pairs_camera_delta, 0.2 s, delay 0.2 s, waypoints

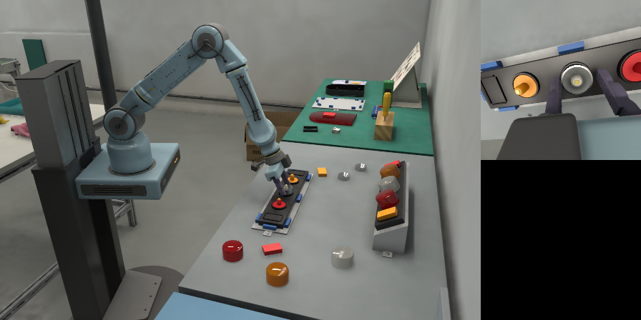R 154 79 1400, 43 87 25, -35 41 -84, 50. Base. Camera 719, -4 -90 -42

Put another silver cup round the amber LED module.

position x=+4 y=-19 z=-5 rotation rx=-0.2 ry=+0.1 rz=+0.1 | base forward=+0 left=+0 turn_left=+0.0
